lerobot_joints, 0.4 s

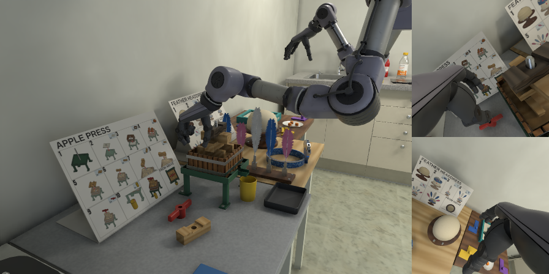R joints 15 14 133 14 -110 10, 459 -308 1209, 0 0 -100, 100 0 0, 96, tips 15 -12 123, 26 105 124, 5 106 125, -16 106 122, -40 102 103. L joints -6 31 104 19 -61 19, 462 442 1001, 1 1 -100, -99 -17 -1, 50, tips 15 -15 124, 23 -79 125, 5 -79 125, -11 -40 66, -27 -38 59. Torso joints 730. Base. Camera -114 1117 1314, 59 -74 -32, -79 -62 -1
{"right_j1.pos": 14.8, "right_j2.pos": 14.2, "right_j3.pos": 133.2, "right_j4.pos": 14.0, "right_j5.pos": -109.9, "right_j6.pos": 10.3, "right_grip.pos": 100, "right_thumb_x.pos": 15.0, "right_thumb_y.pos": -12.0, "right_thumb_z.pos": 123.1, "right_index_x.pos": 25.9, "right_index_y.pos": 105.4, "right_index_z.pos": 124.4, "right_middle_x.pos": 5.0, "right_middle_y.pos": 106.3, "right_middle_z.pos": 125.3, "right_ring_x.pos": -16.1, "right_ring_y.pos": 106.2, "right_ring_z.pos": 121.7, "right_little_x.pos": -39.7, "right_little_y.pos": 102.0, "right_little_z.pos": 103.2, "left_j1.pos": -6.0, "left_j2.pos": 31.0, "left_j3.pos": 104.2, "left_j4.pos": 18.9, "left_j5.pos": -60.5, "left_j6.pos": 19.4, "left_grip.pos": 52, "left_thumb_x.pos": 14.9, "left_thumb_y.pos": -14.6, "left_thumb_z.pos": 124.1, "left_index_x.pos": 23.4, "left_index_y.pos": -79.1, "left_index_z.pos": 125.3, "left_middle_x.pos": 5.0, "left_middle_y.pos": -79.4, "left_middle_z.pos": 125.3, "left_ring_x.pos": -11.3, "left_ring_y.pos": -40.1, "left_ring_z.pos": 66.0, "left_little_x.pos": -27.1, "left_little_y.pos": -38.0, "left_little_z.pos": 59.4, "t1.pos": 729.5, "forward.pos": 0.0, "left.pos": 0.0, "turn_left.pos": 0.0}

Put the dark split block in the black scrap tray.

{"right_j1.pos": 14.8, "right_j2.pos": 14.2, "right_j3.pos": 133.3, "right_j4.pos": 14.0, "right_j5.pos": -109.9, "right_j6.pos": 10.3, "right_grip.pos": 100, "right_thumb_x.pos": 15.0, "right_thumb_y.pos": -12.0, "right_thumb_z.pos": 123.1, "right_index_x.pos": 25.9, "right_index_y.pos": 105.4, "right_index_z.pos": 124.4, "right_middle_x.pos": 5.0, "right_middle_y.pos": 106.3, "right_middle_z.pos": 125.3, "right_ring_x.pos": -16.1, "right_ring_y.pos": 106.2, "right_ring_z.pos": 121.8, "right_little_x.pos": -39.7, "right_little_y.pos": 102.0, "right_little_z.pos": 103.2, "left_j1.pos": -0.8, "left_j2.pos": 19.6, "left_j3.pos": 117.2, "left_j4.pos": 9.8, "left_j5.pos": -79.5, "left_j6.pos": 17.7, "left_grip.pos": 52, "left_thumb_x.pos": 15.0, "left_thumb_y.pos": -14.4, "left_thumb_z.pos": 124.1, "left_index_x.pos": 23.0, "left_index_y.pos": -79.2, "left_index_z.pos": 125.3, "left_middle_x.pos": 5.0, "left_middle_y.pos": -79.6, "left_middle_z.pos": 125.4, "left_ring_x.pos": -11.5, "left_ring_y.pos": -40.6, "left_ring_z.pos": 65.8, "left_little_x.pos": -27.2, "left_little_y.pos": -37.9, "left_little_z.pos": 59.5, "t1.pos": 729.5, "forward.pos": 0.1, "left.pos": -0.1, "turn_left.pos": 0.0}
